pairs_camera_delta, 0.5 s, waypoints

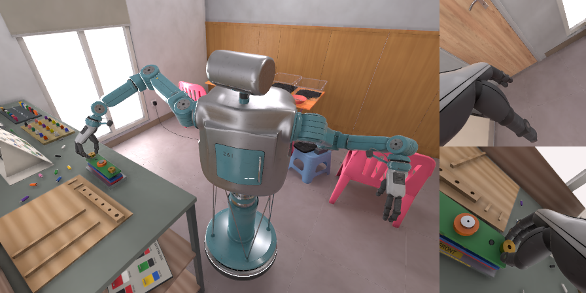R -607 32 1027, 3 82 57, -70 42 -57, 23, tips 14 28 124, 24 65 126, 6 66 125. L 594 213 791, 2 83 56, 31 -53 79, 96, tips 15 12 123, 21 -106 124, 4 -106 125. Base. Camera 676, -1 -83 -56

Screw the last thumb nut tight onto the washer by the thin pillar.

R: position x=-1 y=+0 z=-1 rotation rx=-0.3 ry=+15.7 rz=+11.4 grip=-15 thumb thumb_x=+1 thumb_y=+10 thumb_z=-2 index index_x=-1 index_y=-5 index_z=-1 middle middle_x=+0 middle_y=-3 middle_z=-1 | L: position x=+0 y=+0 z=+0 | base forward=+0 left=+0 turn_left=+0.0
